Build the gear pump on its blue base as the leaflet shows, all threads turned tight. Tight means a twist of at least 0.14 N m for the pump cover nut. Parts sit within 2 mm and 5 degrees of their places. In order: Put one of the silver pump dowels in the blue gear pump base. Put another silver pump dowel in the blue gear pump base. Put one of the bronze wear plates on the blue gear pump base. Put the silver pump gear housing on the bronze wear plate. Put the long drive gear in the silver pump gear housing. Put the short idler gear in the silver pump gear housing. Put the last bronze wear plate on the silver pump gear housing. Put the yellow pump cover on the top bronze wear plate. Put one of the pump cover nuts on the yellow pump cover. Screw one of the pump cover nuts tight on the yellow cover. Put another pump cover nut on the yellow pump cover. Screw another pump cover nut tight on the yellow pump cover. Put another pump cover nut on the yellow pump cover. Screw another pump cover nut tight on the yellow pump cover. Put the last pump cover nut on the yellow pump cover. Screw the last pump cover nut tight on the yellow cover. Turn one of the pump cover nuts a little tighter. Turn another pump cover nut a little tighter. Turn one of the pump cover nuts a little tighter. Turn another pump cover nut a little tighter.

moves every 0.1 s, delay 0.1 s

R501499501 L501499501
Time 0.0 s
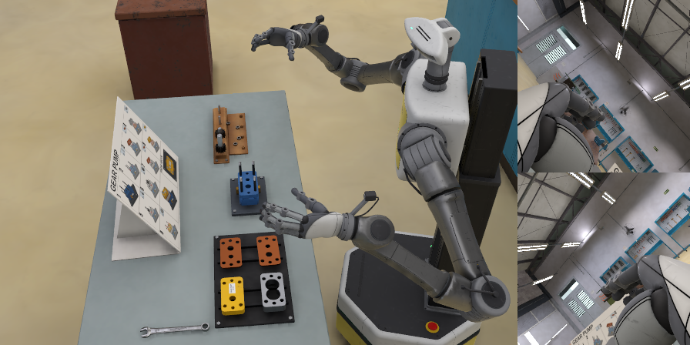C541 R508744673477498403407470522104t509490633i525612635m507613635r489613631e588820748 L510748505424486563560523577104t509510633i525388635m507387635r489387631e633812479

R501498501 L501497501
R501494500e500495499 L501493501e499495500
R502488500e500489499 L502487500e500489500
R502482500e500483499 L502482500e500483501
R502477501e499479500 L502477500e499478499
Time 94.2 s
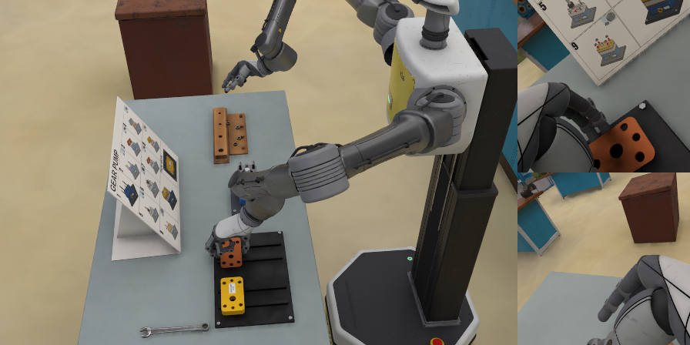C541 R467783680426559467475521595011t515531634i517571635m507547580r489544571e541693726 L474816526502600500600499506056t513485634i526413636m506413635r489456571e528701476

Lt500497500i500501500m500502500
Lt501490499i499502499m500505499r500500498
Lt501484498i499504499m500508499r500500497
Lt501484498i499506499r500500497
Lt501485498i500507499m500508498r500500497
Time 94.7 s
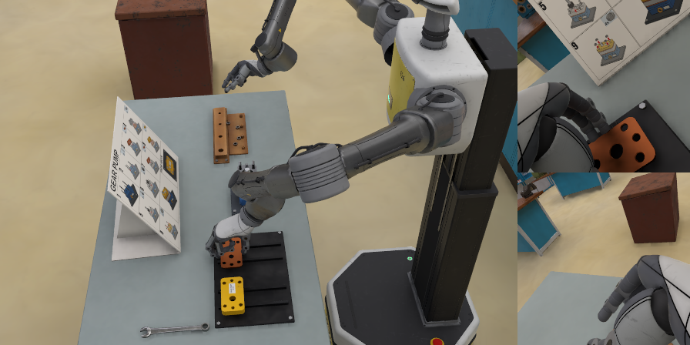C541 R467783680426559467475521595011t515531634i517571635m507547580r489544571e541693726 L474816526502600500600498507054t513484634i525414635m506414635r489456568e528701476

L501498500t501485498r500500497
L501495500t501485498r500500497
L501492500t501485499m500508499r500499497
L501489500t501485498r500499497
L501487500t501485498r500499497
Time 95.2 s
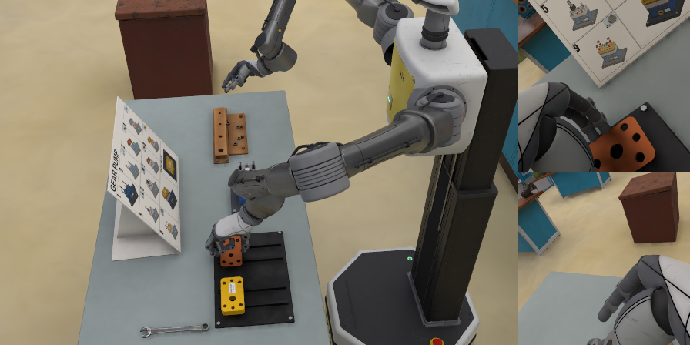C541 R467783680426559468475521595011t515531634i517571635m507547580r489544571e541693726 L474813526502600500600498507053t513484634i526414635m507414635r489455563e529699475

L501485500t501485498i499507500r500499497
L501488500t501485498
L501493499t501485498r500499498e499493503
Lt501485498
Lt501485498
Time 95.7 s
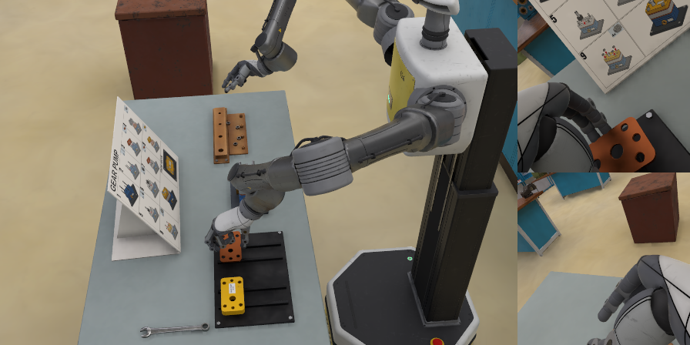C541 R467783680426559467475521595011t515531634i517571635m507547580r489544571e541693726 L474809526501600500600499506053t513484634i526414636m507414635r489454560e530696475

L502499500t501485498
L502492500t501485498
L502481500t501485498
L502470504500494500500t501485498
L503465510500484500500t501485498
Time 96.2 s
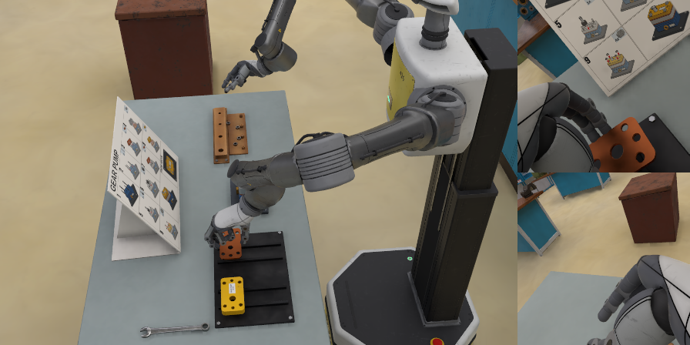C541 R467783680426559468475521595011t515531634i517571635m507547580r489544571e541693726 L474801527501600500599499512053t513484634i526414636m507414635r489454560e531691475

L504466520500471500500t501485498
L505472528499458500500t501485498e472492539
L505476534499450500500t501485498e464497552
L506477536499447500500t501485498e464503558
L507478536499447500500t501485498e469506555
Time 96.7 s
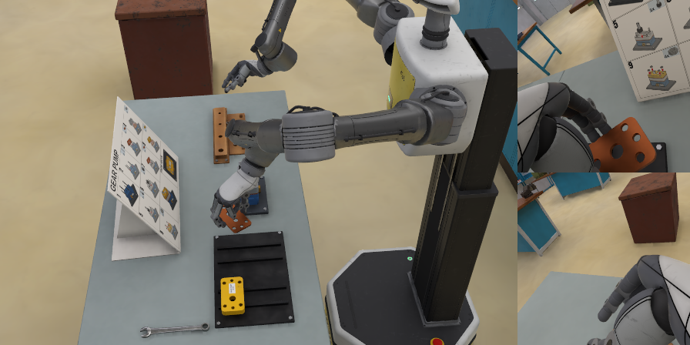C541 R467783680426559468475521595011t515531634i517571635m507547580r489544571e541693726 L477789540500600501568499573053t513484634i526414636m507414635r489454560e521687493

L508479536499446500500t501485498e473510553
L508484535499446500500t501485498e477516548
L507491535500446499500t501485498e480523544
L507497535500446499500t501485498
L507499535500447500500t501485498e487523536
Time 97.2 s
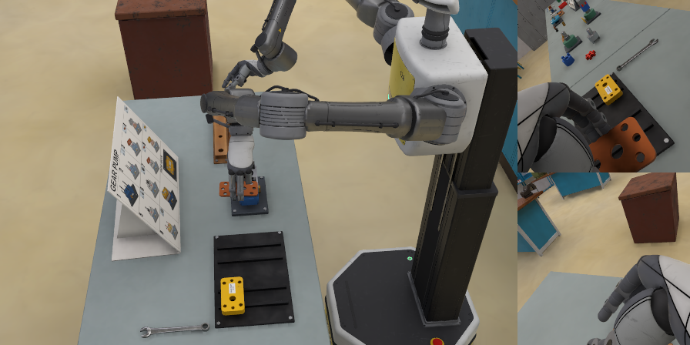C541 R467783680426559468475521595011t515531634i517571635m507547580r489544571e541693726 L481782558499600500479500598053t513484634i526414636m507414635r489454560e511695516

L507500535500447500500t501485498e491518531
L507500535501446501500t501485498
L507500534501446501500t501485498
L507499533502447501500t501485498
L506500530502451500500t501485498
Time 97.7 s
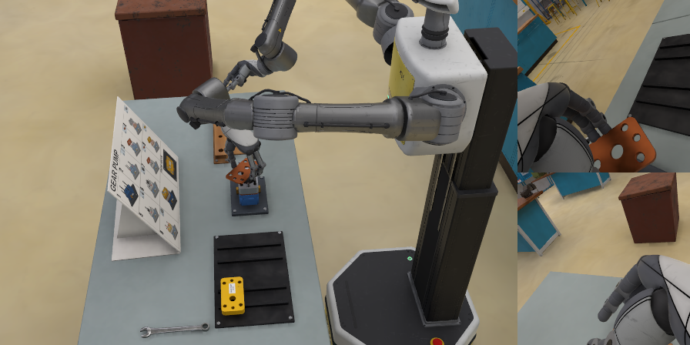C541 R467783680426559467475521595011t515531634i517571635m507547580r489544571e541693726 L484782578498600499405498532053t513484634i526414636m507414635r489454560e508705525

L506499526502457500500t501485498
L505503519501468500500t501485498
L504510511501481500500t501485498
L503513505501492500500t501485498
Lt501485498
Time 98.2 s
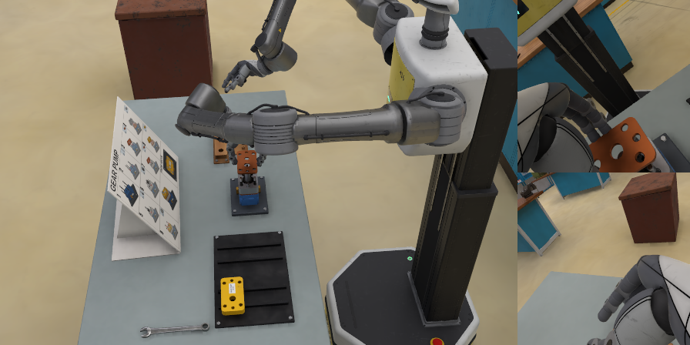C541 R467783680426559467475521595011t515531634i517571635m507547580r489544571e541693726 L486787585499600499400499493053t513484634i526414636m507414635r489454560e508711522

Lt501485498
Lt501485498
L502499499501500500500t501485498
L501500498t501485498
L500502498t501485498
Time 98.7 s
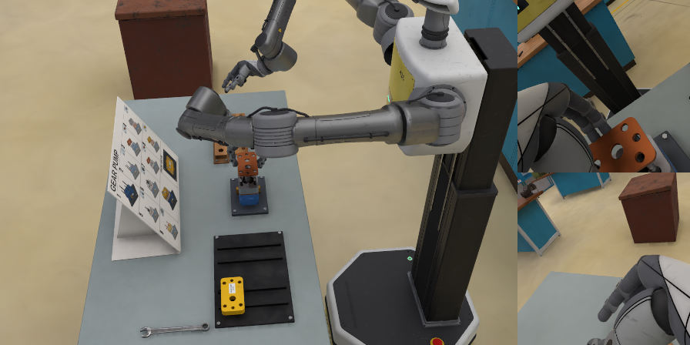C541 R467783680426559467475521595011t515531634i517571635m507547580r489544571e541693726 L486787585499600500400499493053t513484634i526414636m507414635r489454560e508712522

L500503498t501485498
L501504499t501485498
L502505499t501485498
L502507499t501485498
L502507499t501485498
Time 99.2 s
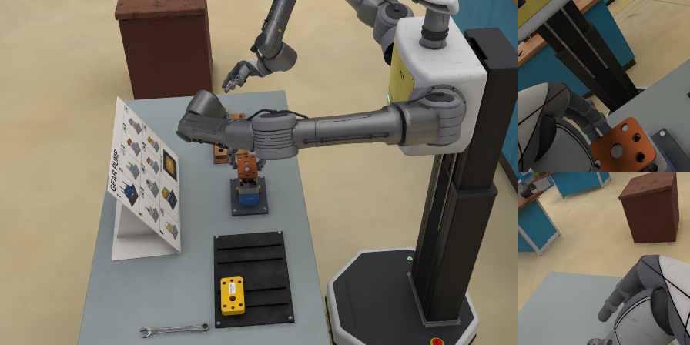C541 R467783680426559467475521595011t515531634i517571635m507547580r489544571e541693726 L486790585499600500400499493053t513484634i526414636m507414635r489454560e508714522

L502506499t501485498
L502506499t501485498
L501508499t500485498
L501508499t500485498
L502506499t500485498
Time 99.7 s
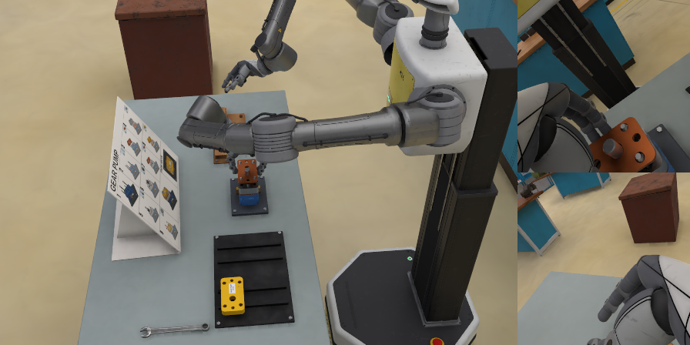C541 R467783680426559467475521595011t515531634i517571635m507547580r489544571e541693726 L486794584499600500400499493053t513484634i526414636m507414635r489454560e508717523

L502505499t500485498
L502506499t500485498
L501507499t500485498i500506499
L501505499t500485498
L501503499t500485498
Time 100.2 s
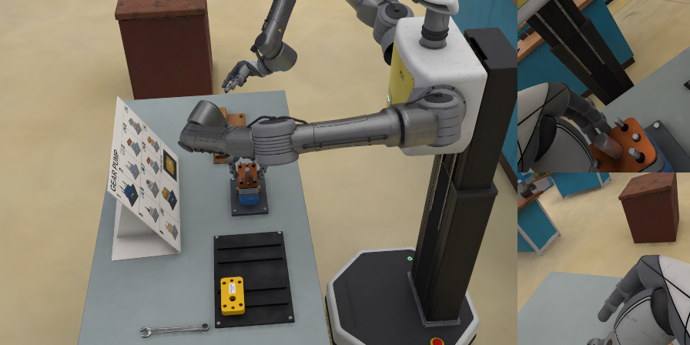C541 R467783680426559467475521595011t515531634i517571635m507547580r489544571e541693726 L486798585499600500400499493053t513484634i526414635m507414635r489454560e508719523

Lt500485498
Lt500485498
Lt501485498
Lt501485498
Rt500498500i500502501 Lt501485498
Rt498490502i499512503 Lt501485498m499508498
Rt496476502i499526502 Lt501485498
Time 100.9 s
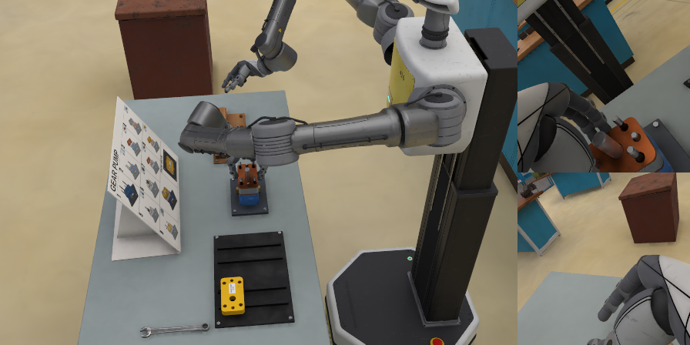C541 R467783680426559467475521595022t514525636i516579638m507547580r489544571e541693726 L486798585499600500400499493053t513484634i526414635m506414635r489454560e508719523

Rt495469500i500531499 Lt501485498
Rt495469497i500528496 Lt501485498
Ri501516497 Lt501485498
Lt501485498m500508498
Lt501485498
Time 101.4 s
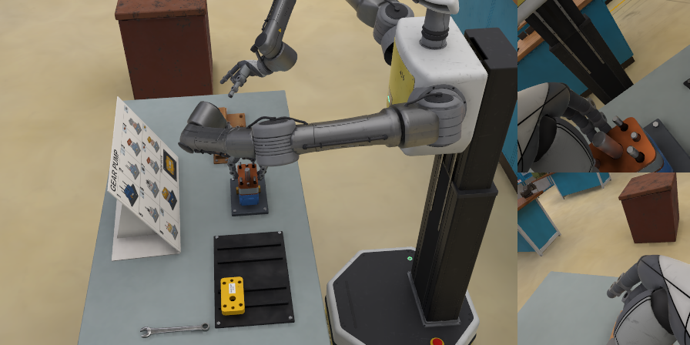C541 R467783680426559467475521595073t509490633i517611635m507547580r489544571e541693726 L486798585499600500400499493053t513484634i526414635m506414635r489454560e508719523

Lt500485498
Rt501505501i500497501 Lt500492499i500503500m500504499
Rt501509501i499493501 Lt500501500i500501500m499500500
Rt502511501i500490501 Li500499500m500499500
Rt502510500i500490500
Rt502509499i500491499 Lt500501500i500499500m500499500
Rt502509495i500491495 Li500499500m500499500
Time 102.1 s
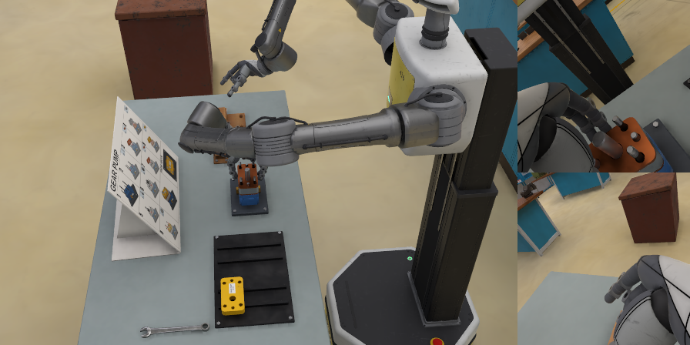C541 R467783680426559467475521595051t511505634i516597636m507547580r489544571e541693726 L486798584499600500400499493057t513486634i526413635m506412635r489454560e508719523

Rt502510492i500490492 Lt499505500i500495500m500495500r500500501
Rt503510490i500490490 Lt499505500i500494500m500494500r500502505
Rt502510492i500491492 Li499496500m500496500r500503507
Rt502510496i501491496 Lr500503507
Rt501507499i501490499 Lr500501506
